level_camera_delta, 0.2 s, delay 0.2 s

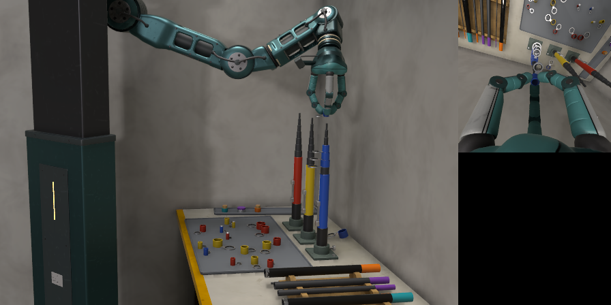R 258 148 1526, -1 100 -1, 8 1 100, 11, tips 0 -13 152, 13 7 151, -11 7 151. Base. Camera 548, 0 17 99, 100 -1 0

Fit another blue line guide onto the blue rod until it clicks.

R502509499501503499489t500507497i491495496m509495495 B500500500
